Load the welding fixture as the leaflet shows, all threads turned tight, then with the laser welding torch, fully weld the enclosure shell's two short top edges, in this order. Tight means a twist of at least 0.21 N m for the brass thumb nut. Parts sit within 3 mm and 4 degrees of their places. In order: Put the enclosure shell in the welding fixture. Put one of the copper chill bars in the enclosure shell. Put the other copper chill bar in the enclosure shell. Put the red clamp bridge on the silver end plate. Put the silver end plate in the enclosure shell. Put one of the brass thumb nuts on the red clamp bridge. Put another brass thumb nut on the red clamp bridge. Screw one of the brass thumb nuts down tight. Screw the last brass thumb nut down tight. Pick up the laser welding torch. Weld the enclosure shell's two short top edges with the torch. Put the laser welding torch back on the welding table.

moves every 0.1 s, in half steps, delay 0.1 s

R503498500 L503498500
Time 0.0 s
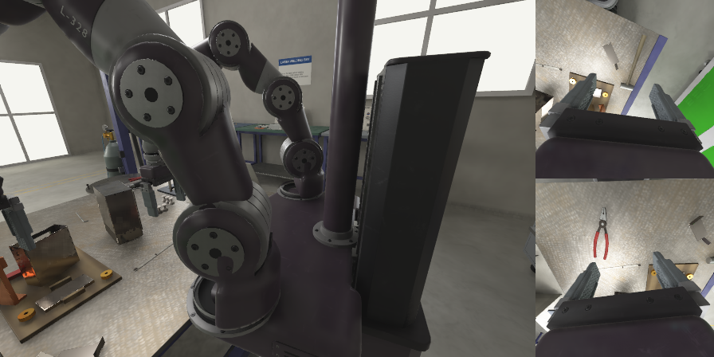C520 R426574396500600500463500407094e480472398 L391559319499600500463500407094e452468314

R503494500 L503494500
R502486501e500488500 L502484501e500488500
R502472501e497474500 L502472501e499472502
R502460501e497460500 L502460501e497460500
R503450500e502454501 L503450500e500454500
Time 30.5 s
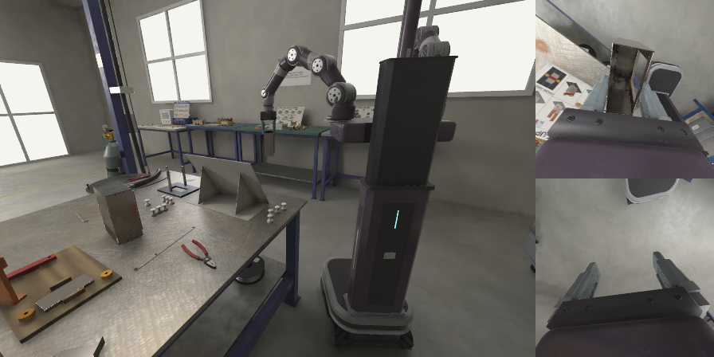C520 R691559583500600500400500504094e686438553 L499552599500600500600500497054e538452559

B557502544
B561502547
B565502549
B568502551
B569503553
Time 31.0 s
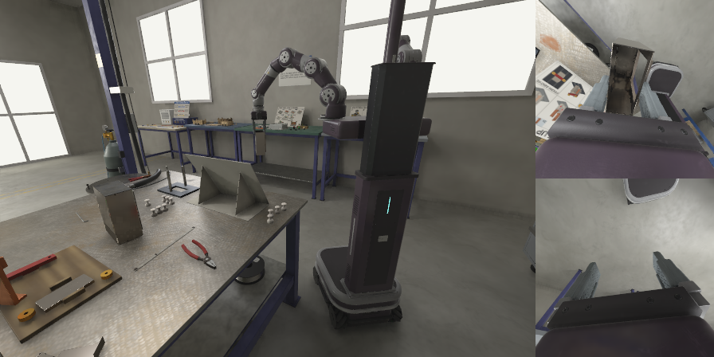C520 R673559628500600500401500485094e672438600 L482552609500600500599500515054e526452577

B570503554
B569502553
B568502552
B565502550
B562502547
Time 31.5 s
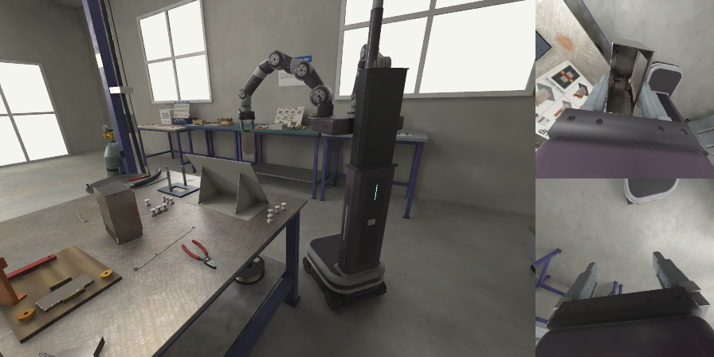C520 R646559670500600500406500467094e651438642 L462552615500600499594500533054e512452592

B558502544
B553502540
B547501536
B540500530
B532500525
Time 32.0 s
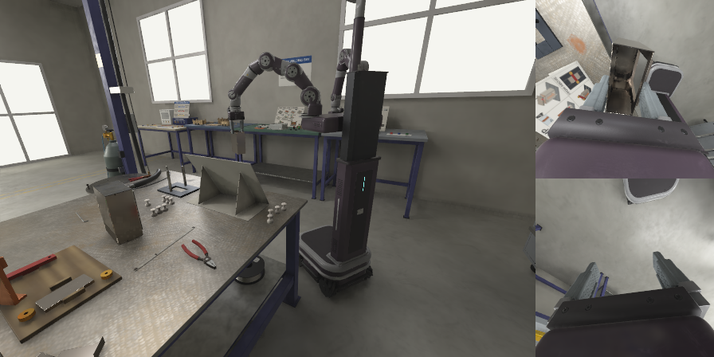C520 R621559697500600500411500454094e630438670 L446552617500600500589500546054e500452601

B524500519
B516500513
B509500506
B506502503
B510504507
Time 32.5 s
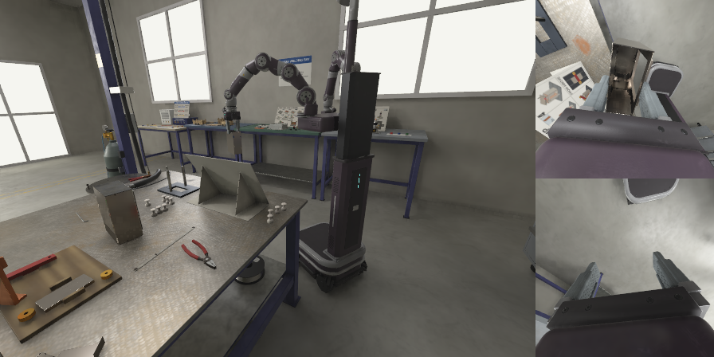C520 R613559704500600500413500450094e623438678 L442552617500600500587500550054e495452603

B518507514
B528511520
B537515526
B545518532
B551521538
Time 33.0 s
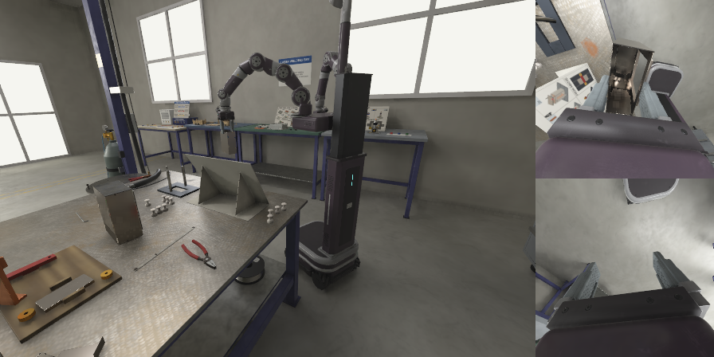C520 R592559715500600500417500444094e603438689 L428552614500600500582500557054e482452605

B557524542
B561526545
B564527547
B566528549
B567529549
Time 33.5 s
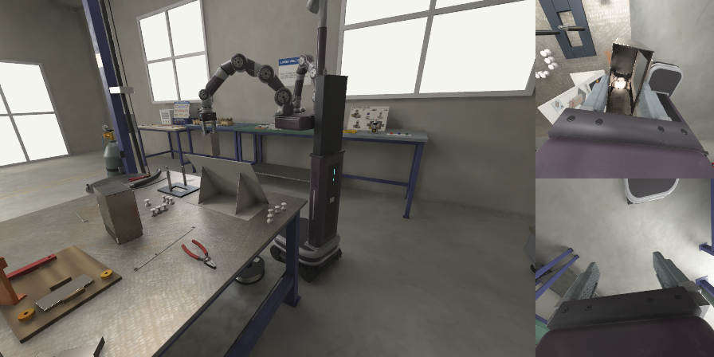C520 R545559731500600500428500431094e561438708 L400552605500600500572500569054e455452605

B566528548
B564527546
B560525544
B555524541
B549521536
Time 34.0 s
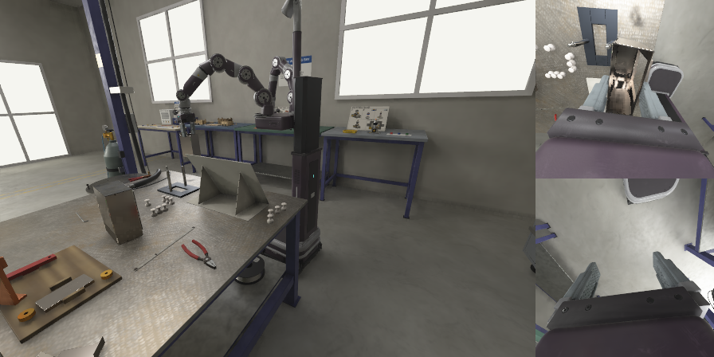C520 R496559739500600500440500420094e515438719 L373552592501600500560500580054e427452600

B543518531
B535514526
B526510519
B517506512
hold
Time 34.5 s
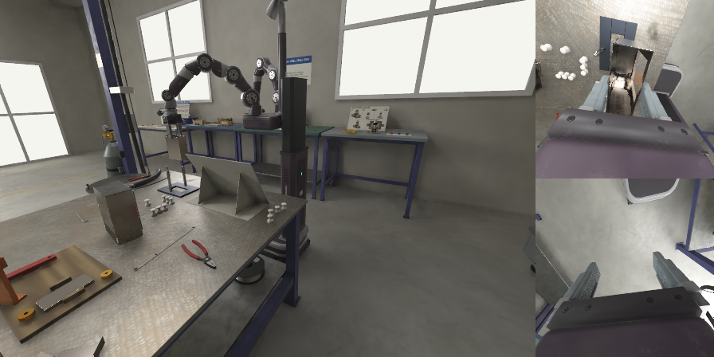C520 R470559740500600500447500415094e491438722 L360552583501600500553500585054e414451596

hold
hold
hold
hold
hold
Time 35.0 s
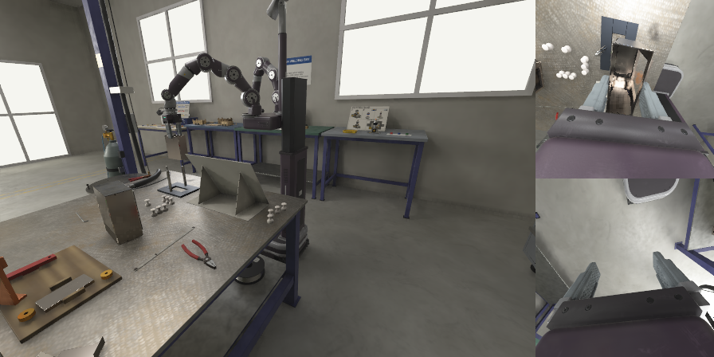C520 R470559740500600500447500415094e491438722 L360552583500600500553500585054e413452596

hold
hold
hold
hold
hold
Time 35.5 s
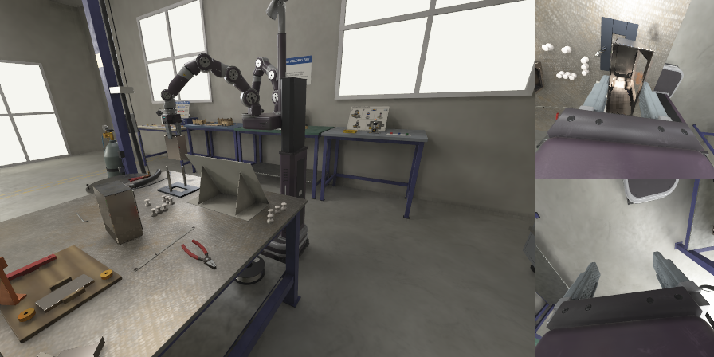C520 R470559740500600500447500415094e491438722 L360552583500600500553500585054e413452596

L498498493
L496500483
L494512474500498503500
L491528468
L491552471502498501500
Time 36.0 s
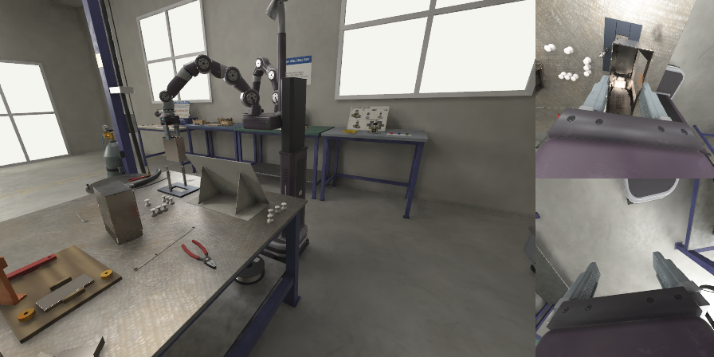C520 R470559741500600500447500415094e491438722 L358555579500600500552500585054e412454594

L491574479
L496594489
L503602497
L504602501
L504594501
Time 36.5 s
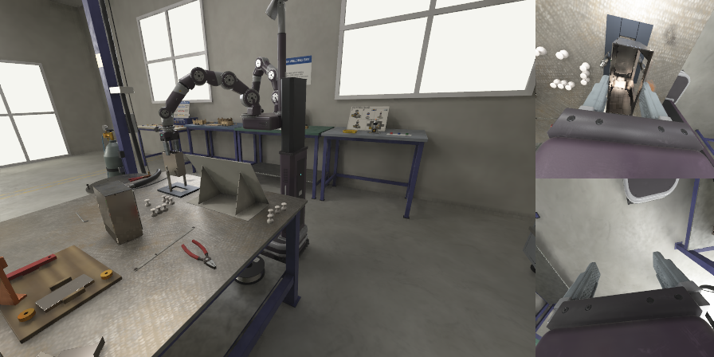C520 R470559741500600500447500415094e491438722 L356580575500600501552500586054e404473589

L504578501
L504560501
L503538503
L503520503
L502506501
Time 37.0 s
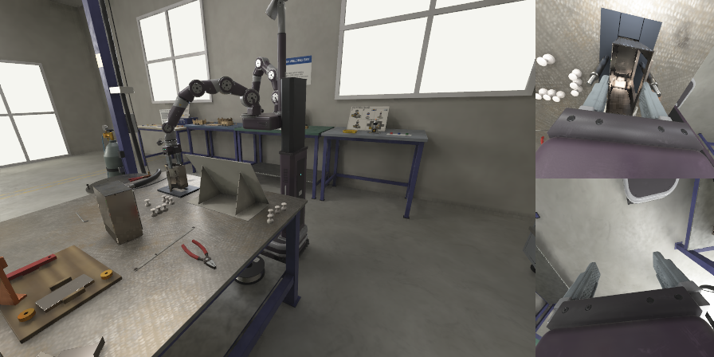C520 R470559740500600500447500415094e491438722 L357596575500600501552500586054e401485588

hold
L503494500
hold
hold
hold
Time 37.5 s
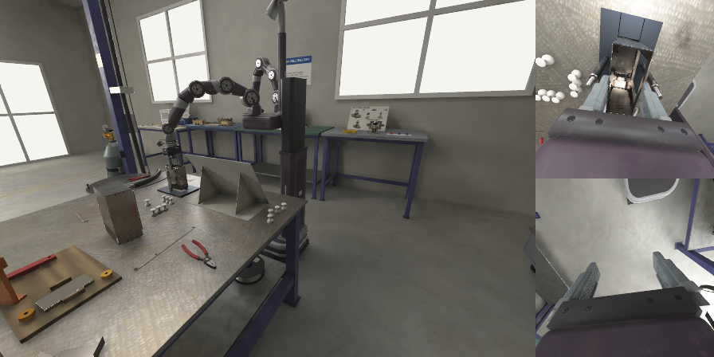C520 R470559740500600500447500415094e491438722 L357596575500600501552500586054e401486588

hold
hold
hold
L502496501
L502500501
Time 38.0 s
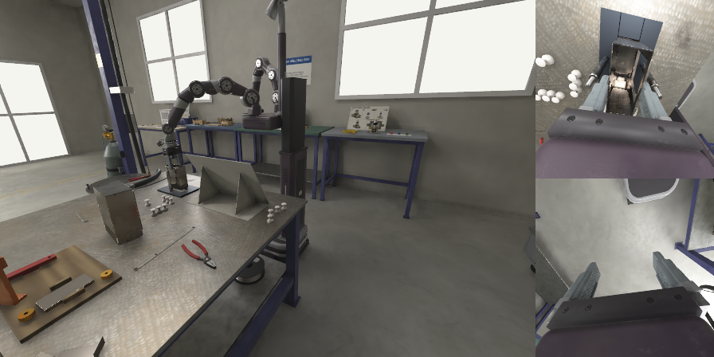C520 R470559740500600500447500415094e491438722 L356596575500600501552500586054e401486588

L504504501
L504506501500500503500
L503506500
L503504500
L502506501
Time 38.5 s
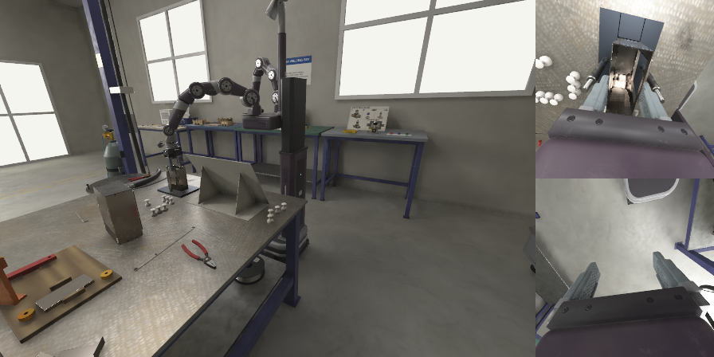C520 R470559740500600500447500415094e491438722 L357599575499600501552500586054e400488588

L502506501
L502506501
L502506501
hold
L503498500
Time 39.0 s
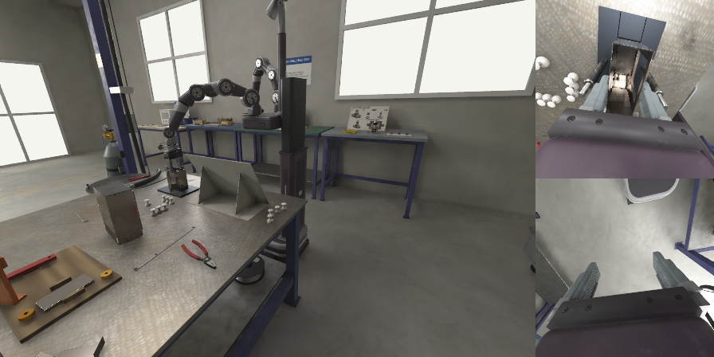C520 R470559741500600500447500415094e491438722 L356602575499600501552500586054e400490588

hold
hold
L503494500
hold
hold
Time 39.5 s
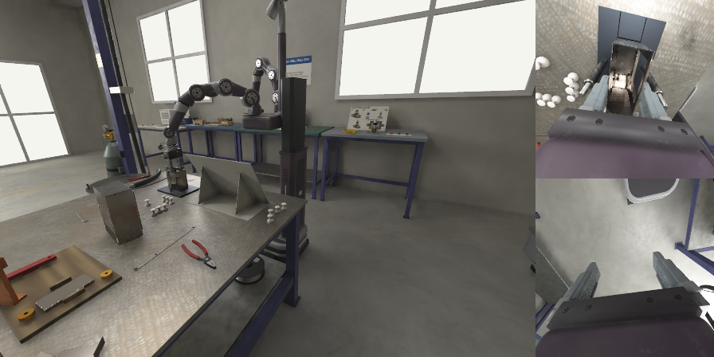C520 R470559740500600500447500415094e491438722 L357601575499600501552500586054e400490588

hold
hold
L502498501500500500510
L502498501500500500508
hold
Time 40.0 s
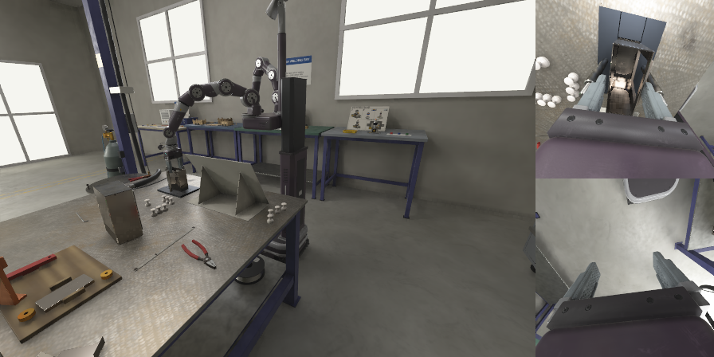C520 R470559741500600500447500415094e491438722 L356601575499600501552500586063e400490588

hold
R503506500500498500460 L503494500
R503516500500496500460 L503488500
R502536501500490500460 L503474503
R500562500500484500475 L503456503
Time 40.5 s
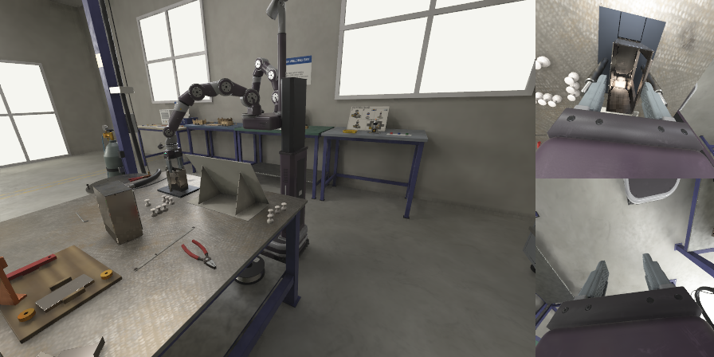C520 R470563740500600500450500413052e488440724 L357599575499600501552500586062e400488588

R500578500499480502500 L503440505500504500500
R500584500499478502500 L506434511500510500500
R500570500502482501500 L513438525500522500474
R501548498502488501500 L520448541500536500500
R503526500502492501500 L525460556501552498500
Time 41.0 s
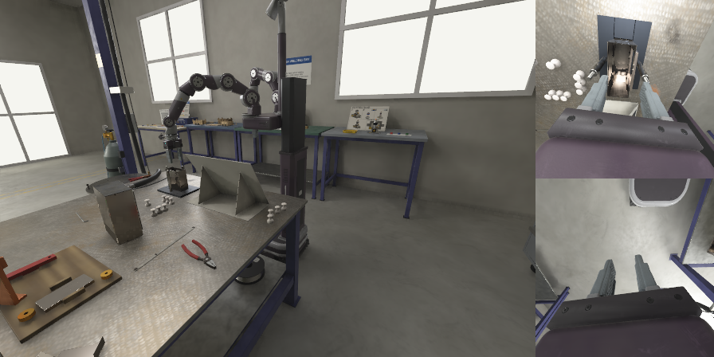C520 R469581740500600500464500407036e479455732 L358585580498600500564501577036e403474591

R503510500 L530470569501564498500
L532474576501570498500
L533476578501570498500
L531476577501570498500
L534476577501570498500
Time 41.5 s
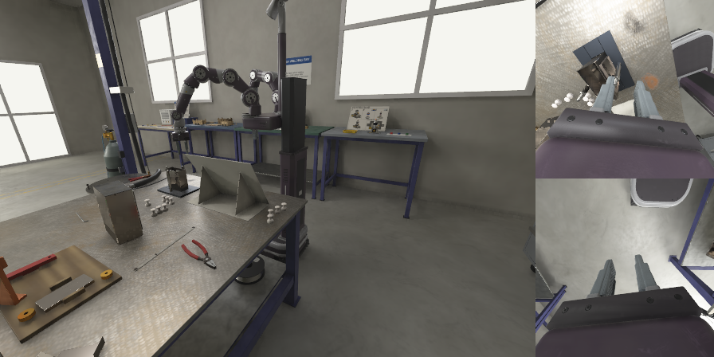C520 R469583740500600500466500406036e478457732 L365579596499600501594501534036e406465600

L534476577501572498500
L534478577501572498500
L532478576501572498500
L532476576501572498500
L532476576501570498500
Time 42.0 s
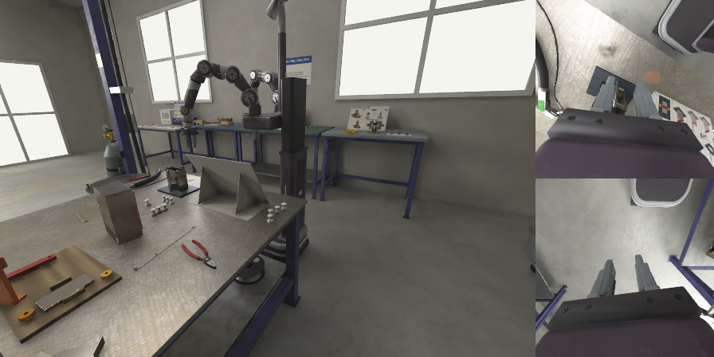C520 R469583740500600500466500406036e478457732 L373572618500600501594500465036e411456615

L531478577501570498500
L531478577503572500500
L532476576503572500500
L532476576501570498500
L531476577501570498500
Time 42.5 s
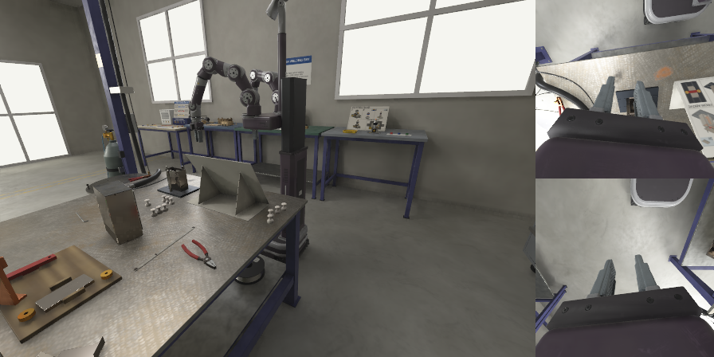C520 R469583740500600500466500406036e478457732 L381567637500600501555500417036e418450627

L531478577501572498500
L532476576503572500500
L532478576503572500500
L531476574502570501500
L530476576500570500500
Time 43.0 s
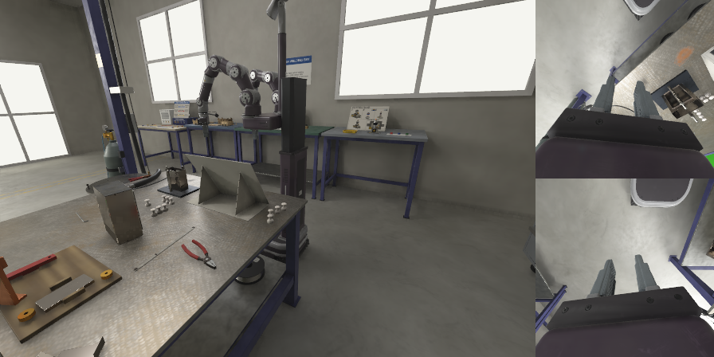C520 R469583740500600500466500406036e478457732 L389561657500600500495500400036e425447637

L530478576501572498500
L531478577501572498500
L531478574501570498500
L529478570501566498500
L527482563501560498500
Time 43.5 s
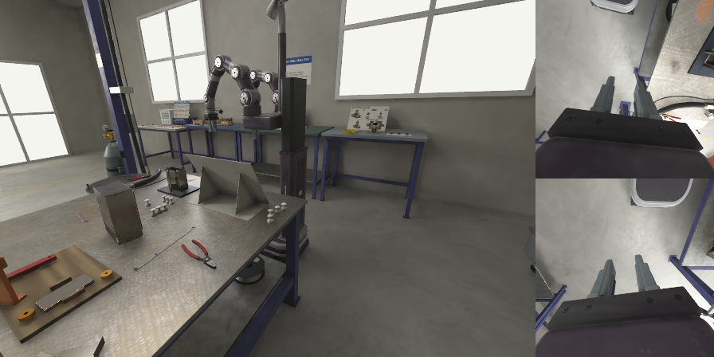C520 R469583740500600500466500406036e478457732 L397555676500600500438500422036e432446646

L521484550503546500500
L514490533503530500500
L507494517500516500500
L503496505500508500500
hold
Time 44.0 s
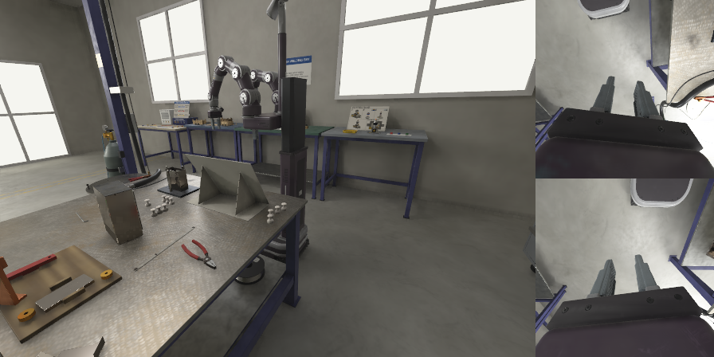C520 R469583740500600500466500406036e478457732 L400553685500600500420500440036e434446650

hold
hold
hold
hold
R500498497 L500500497
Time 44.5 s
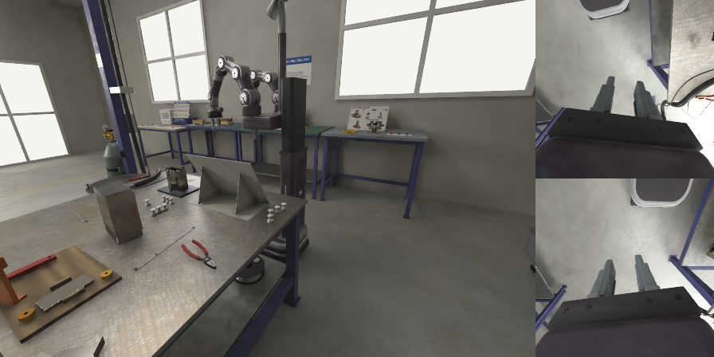C520 R469583740500600500466500406036e478457732 L400553685500600500420500441036e434446650

hold
hold
hold
B498500499
B492499497
